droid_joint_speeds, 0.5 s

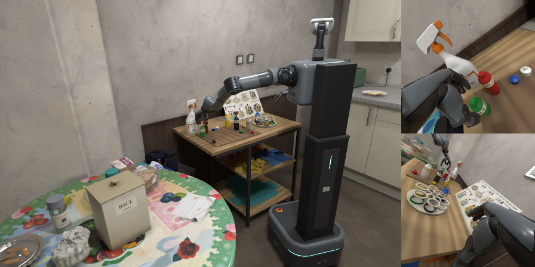R joints 55 26 -22 39 92 -72 -78, 706 -161 135, 7 28 -96, 26 92 29, 96, tips 17 -13 122, 29 106 123, 6 107 125, -18 107 121. L joints -14 88 -21 94 44 -29 63, 473 617 110, 1 0 -100, -87 -49 -1, 59, tips 17 -9 124, 27 -84 125, 6 -84 125, -13 -40 66. Torso joints 744. Base. Camera -1325 985 762, 91 -18 -37, -21 -98 -5

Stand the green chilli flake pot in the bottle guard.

[0.00, 0.00, 0.00, 0.00, 0.00, 0.00, 0.00, 0.01, 0.000, 0.000, 0.000, 0.000, 0.000, 0.000, 0.000, 0.000, 0.000, 0.000, 0.000, 0.000, 0.12, -0.24, -0.11, -0.16, -0.16, 0.01, -0.05, 0.56, 0.000, -0.015, 0.000, -0.001, 0.018, 0.000, 0.000, 0.020, 0.000, 0.000, 0.000, 0.000, 0.000, 0.000, 0.000, 0.000]
